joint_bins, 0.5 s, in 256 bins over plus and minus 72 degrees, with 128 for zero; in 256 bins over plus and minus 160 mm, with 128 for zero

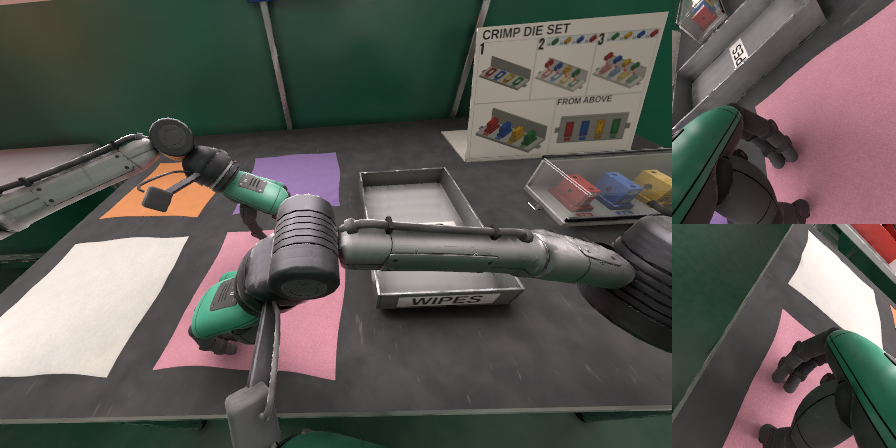R joints 93 10 -81 118 75 -64 8, 292 178 16, -1 3 -100, -15 99 3, 38, tips 14 14 124, 23 69 125, 6 67 125, -10 40 66, -22 39 60. L joints 86 73 -65 112 113 -68 -48, 482 208 15, 0 -2 -100, -15 99 -2, 36, tips 15 -15 124, 24 -65 126, 7 -67 125, -10 -41 66, -21 -39 60. Torso joints 113. Base. Head 12 28. Camera 224 19 341, 68 18 -71, 20 -98 -7

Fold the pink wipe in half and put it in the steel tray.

128 128 128 128 128 128 128 78 128 128 128 128 123 128 128 121 128 128 128 128 128 128 128 128 128 128 128 128 128 128 68 128 128 128 128 134 128 128 134 128 128 128 128 128 128 128 128 128 128 128 128 128
